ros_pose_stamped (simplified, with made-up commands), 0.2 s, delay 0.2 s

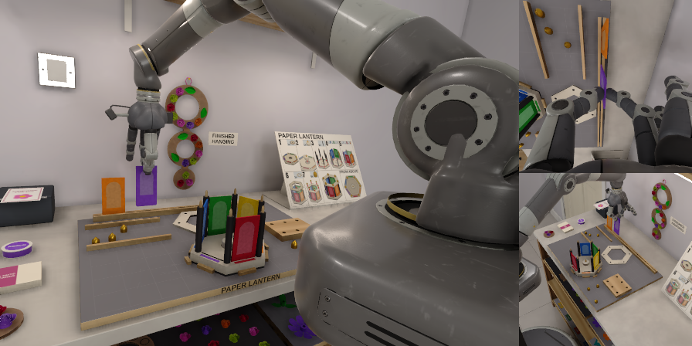R 778 -78 162, 5 -2 -100, 93 -37 5, 0, tips 0 -13 175, 30 106 171, 0 8 177, -30 106 171. Base. Camera 38 386 351, 58 -78 -21, -78 -61 10
pose: {position: {x: 0.7777, y: -0.0779, z: 0.1615}, orientation: {x: 0.826, y: 0.563, z: 0.013, w: 0.022}}
gripper: {position: 0.0000}
thumb: {thumb_x: 0.0000, thumb_y: -0.0133, thumb_z: 0.1745}
index: {index_x: 0.0303, index_y: 0.1057, index_z: 0.1712}
middle: {middle_x: 0.0000, middle_y: 0.0081, middle_z: 0.1766}
ring: {ring_x: -0.0303, ring_y: 0.1061, ring_z: 0.1712}
base: {forward: 0.0000, left: 0.0000, turn_left: 0.000}

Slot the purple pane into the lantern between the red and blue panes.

pose: {position: {x: 0.7247, y: -0.0485, z: 0.1899}, orientation: {x: 0.885, y: 0.464, z: 0.013, w: 0.028}}
thumb: {thumb_x: 0.0000, thumb_y: -0.0065, thumb_z: 0.1721}
index: {index_x: 0.0303, index_y: 0.0987, index_z: 0.1750}
middle: {middle_x: 0.0000, middle_y: -0.0030, middle_z: 0.1715}
ring: {ring_x: -0.0303, ring_y: 0.0996, ring_z: 0.1745}
